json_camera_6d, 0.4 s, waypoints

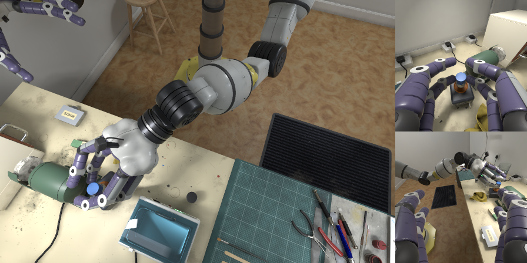R -431 -262 551, 84 53 13, -49 83 -25, 202, tips 29 -117 235, 29 116 235, -29 116 235, -29 -116 235. L -292 151 514, -74 64 20, -57 -76 32, 26, tips 29 26 235, 29 -26 235, -29 -27 235, -29 27 235. Camera 682, -1 -38 -92
{"right": {"position": [-0.431, -0.262, 0.551], "rotation": [0.246, -0.148, -0.958, -0.488, 0.835, -0.255], "gripper": 0.202, "thumb": [0.029, -0.117, 0.235], "index": [0.029, 0.116, 0.235], "middle": [-0.029, 0.116, 0.235], "ring": [-0.029, -0.116, 0.235]}, "left": {"position": [-0.292, 0.151, 0.514], "rotation": [-0.354, -0.122, -0.927, -0.567, -0.760, 0.317], "gripper": 0.026, "thumb": [0.029, 0.026, 0.235], "index": [0.029, -0.026, 0.235], "middle": [-0.029, -0.027, 0.235], "ring": [-0.029, 0.027, 0.235]}}

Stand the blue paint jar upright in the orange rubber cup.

{"right": {"position": [-0.431, -0.262, 0.551], "rotation": [0.246, -0.148, -0.958, -0.488, 0.835, -0.255], "gripper": 0.202, "thumb": [0.029, -0.117, 0.235], "index": [0.029, 0.116, 0.235], "middle": [-0.029, 0.116, 0.235], "ring": [-0.029, -0.116, 0.235]}, "left": {"position": [-0.292, 0.159, 0.533], "rotation": [-0.353, -0.123, -0.927, -0.567, -0.760, 0.317], "gripper": 0.026, "thumb": [0.029, 0.026, 0.235], "index": [0.029, -0.025, 0.235], "middle": [-0.029, -0.013, 0.231], "ring": [-0.029, 0.014, 0.230]}}
